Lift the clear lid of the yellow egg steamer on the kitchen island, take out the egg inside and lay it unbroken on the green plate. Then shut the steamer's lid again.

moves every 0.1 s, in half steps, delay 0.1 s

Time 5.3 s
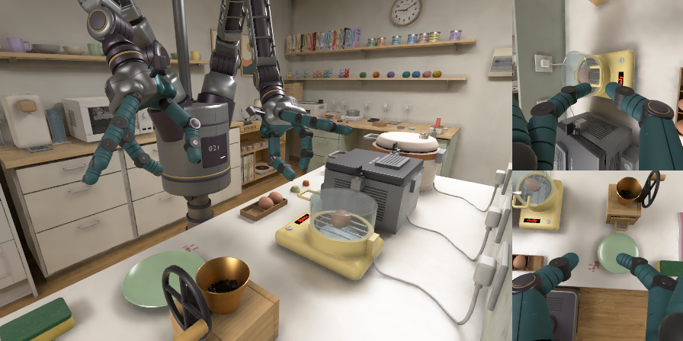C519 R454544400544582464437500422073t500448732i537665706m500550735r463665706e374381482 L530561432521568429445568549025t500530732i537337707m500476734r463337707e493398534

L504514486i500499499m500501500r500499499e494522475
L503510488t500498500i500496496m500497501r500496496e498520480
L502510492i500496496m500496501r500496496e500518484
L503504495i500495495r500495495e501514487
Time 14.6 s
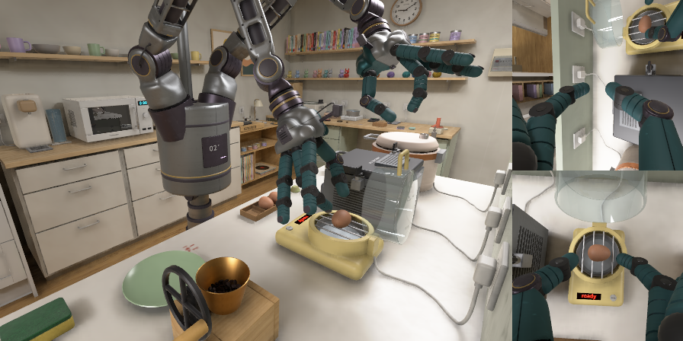C519 R548570405543583464437499422073t500448732i537665706m500550735r463665706e468405483 L597520434511578438437554556030t500530732i537336707m500472735r463336706e548403581

L496498500
R496498500
R497498501
hold
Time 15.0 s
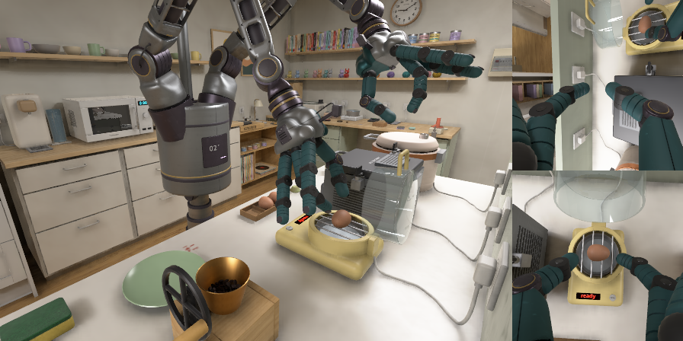C519 R547570404543583464437499422073t500448732i537665706m500550735r463665706e468405483 L597521434511578438437554556030t500530732i537336707m500472735r463336706e548403581

Rt500501500m500499500
R501508498i500499501m500498500r500499501
R507526492503502499500t500504500i500495504m500493499r500495504
R509538489t500502500i500499500m500498500r500499500
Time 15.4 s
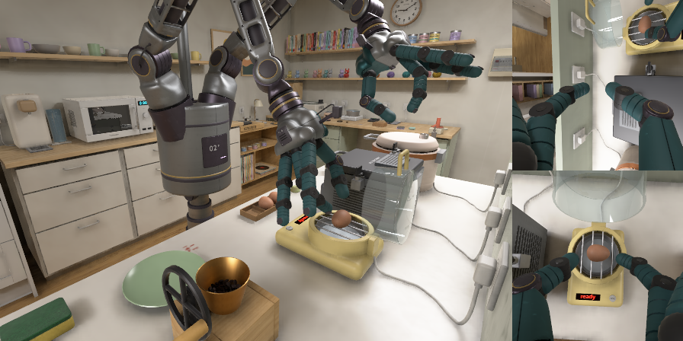C519 R548571404543583464437500423071t500449732i537664707m500548735r463664707e469405483 L597521434511578438437554556030t500530732i537336707m500472735r463336706e548403581

R508540486502502497500t500503500i500499500m500496500r500499500
R506530490t500501500i500503497m500501500r500503497
R503522495501500498500m500499500
R504510498t500506500i500502499m500494500r500502499 L496494502
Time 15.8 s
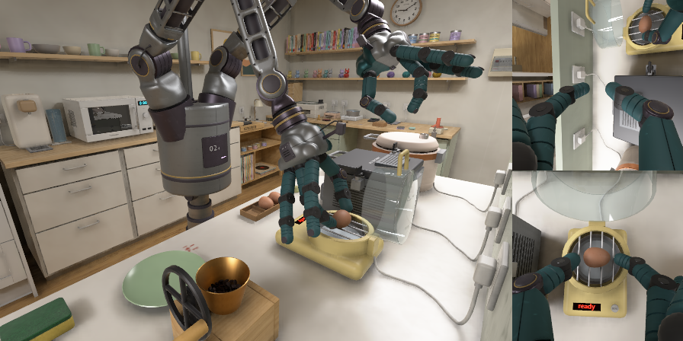C519 R550580401544583465436502423066t500451732i537663707m500545734r463663707e472412478 L597521434511578438437554556030t500530732i537336707m500472735r463336706e548403581

R501504498t500511500m500490500
R500500500t500502500i500499502m500497500r500499502
Rt500504499i500491507m500494498r500491507
Rt500504499i500490508m500493498r500490508
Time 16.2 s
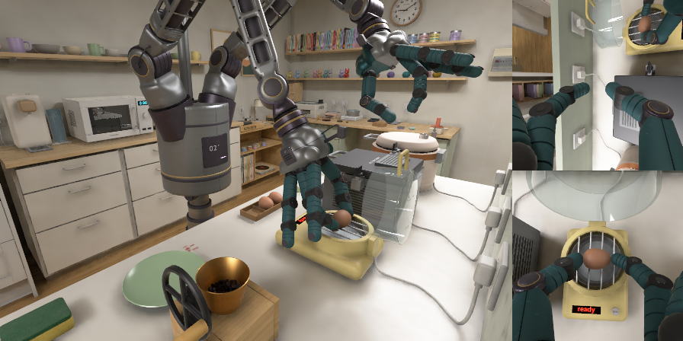C519 R551581401544583465436502423054t500456732i537664707m500539734r463664707e473414477 L597521434511578438437554556030t500530732i537336707m500472735r463336706e548403581

Rt500506499i500487511r500487511
Ri500493505r500493505
Ri500495503m500493499r500495503
Ri500496503r500496503
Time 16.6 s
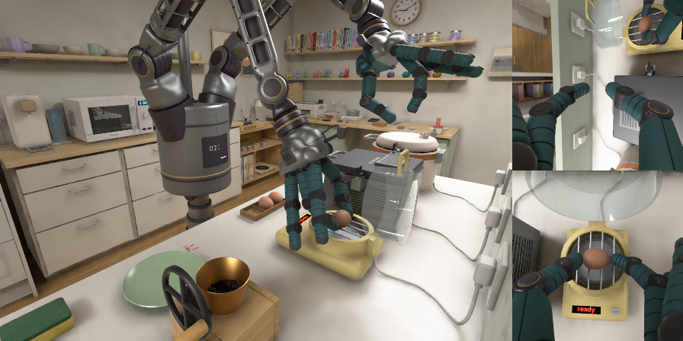C519 R551581401544583465436502423052t500458732i537646721m500538734r463646721e473414477 L597521434511578438437554556030t500530732i537336707m500472735r463336706e548403581

Ri500492505r500492505
hold
R498482503i500499501r500499501
R496460502500502500500
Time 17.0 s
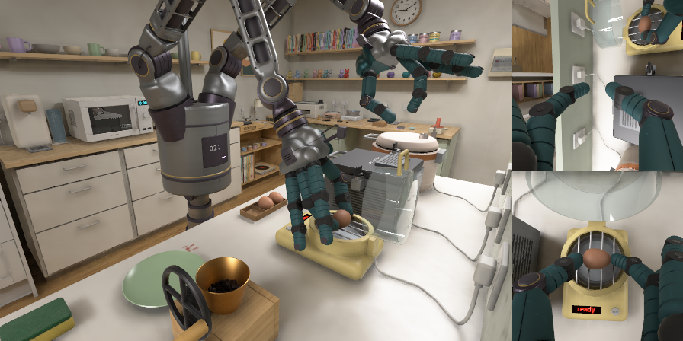C519 R551581401544583465436502423052t500458732i537633730m500538734r463633730e473414477 L597521434511578438437554556030t500530732i537336707m500472735r463336706e548403581

R480442509500504500500
R459436517499506502500
R438440521499508502500
R423448519501512503500
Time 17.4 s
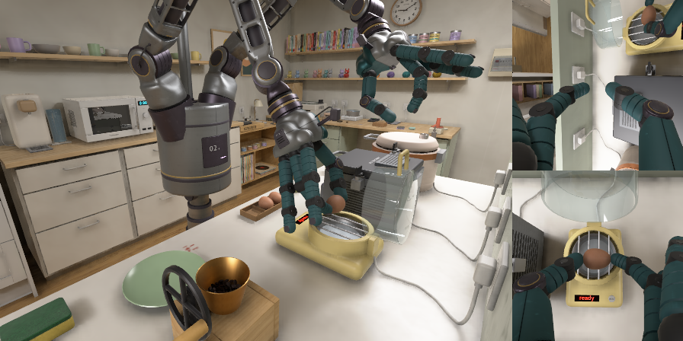C519 R545570403543583463433502426052t500458732i537640726m500538734r463640726e469406482 L597521434511578438437554557030t500530732i537336707m500472735r463336706e548403581

R407468502502514504500
R401488482501514505500
R394504466501516505500
R394510459500516504500
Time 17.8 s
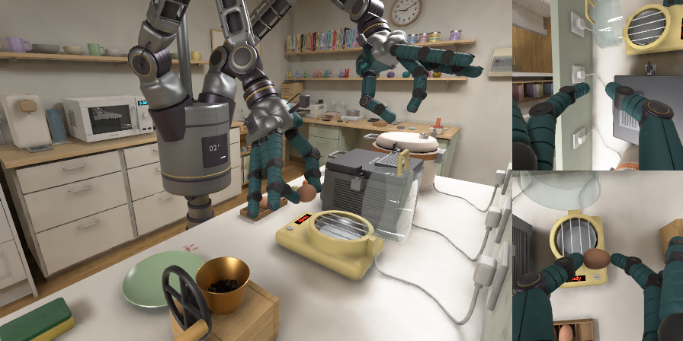C519 R526564402538584460426501432052t500458732i537640726m500538734r463640726e463397488 L597521434511578438437554557030t500530732i537336707m500472735r463336706e548403581

R392512458500516504500
R391512460500516504500 Lt500498499m500503499
R392508458500516504500 L491496492t500497499i500501500m500504499r500501500
R392508458499516506500 L483496478t500499500m500502500
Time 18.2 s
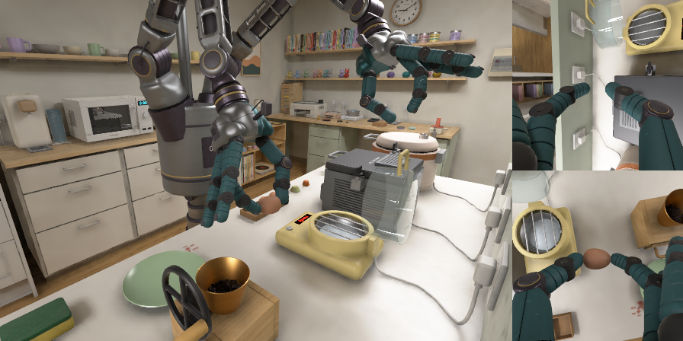C519 R503567393531584456419499441052t500458732i537640726m500538734r463640726e459396485 L597521434511578438437554556028t500530732i537336707m500473735r463336707e548403581

R395510457499516506500e489512472 L471498459t500498499m500502499
R394512459500518504500 L465498446t500500501i500498499m500501500r500498499
R392510458500518504500 L455500431t500498499i500499500m500503499r500499500
R394510459500516504500 L449500422t500496499i500506505m500506498r500506505
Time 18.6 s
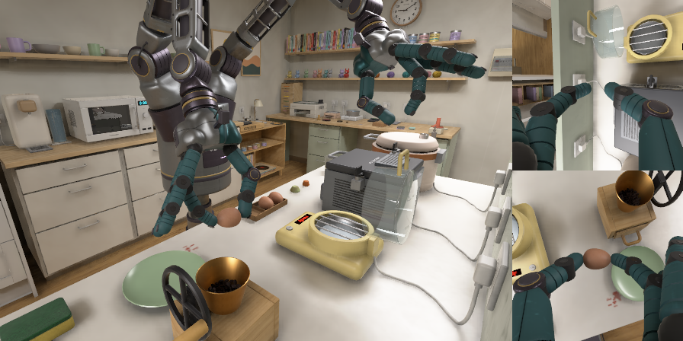C519 R481570384524585453413497451052t500458732i537640726m500538734r463640726e455397479 L591521424510578438437553557024t500528732i537335706m500475734r463335706e546404574

R399522462500514504500 L444500415t500499500i500501501m500499500r500501501
R401538463500514504500e506542455 L442500414
R418554469498512503500e520558451 L446500416
R436566478498508503500 L451498423499500497500m500499501
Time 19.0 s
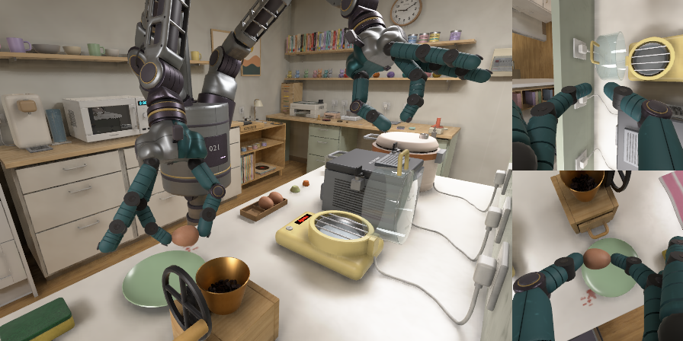C519 R459577375517586451408495460052t500458732i537640726m500538734r463640726e452402471 L580522406510578439437553557022t500527732i537336707m500476734r463336707e540407559

R455568489498506503500 L461502437
R472562497 L471506447499498497500
R484548500 L484512460
R492538502 L492516471
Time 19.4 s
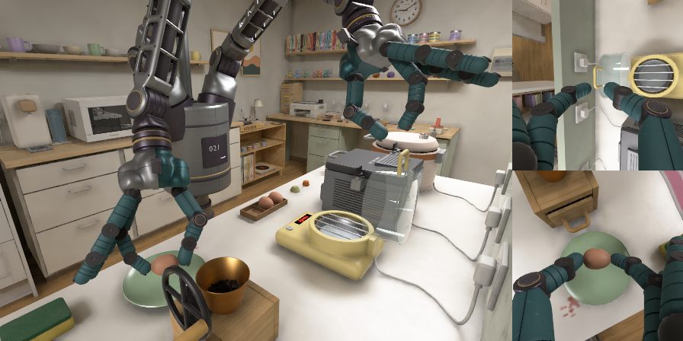C519 R450592372515586451407495463052t500458732i537640726m500538734r463640726e457415461 L572524392510579440437552558023t500527732i537336707m500475735r463336707e533412546

R496522502499502502500 L500514488
R500506504 L501504498
hold
hold
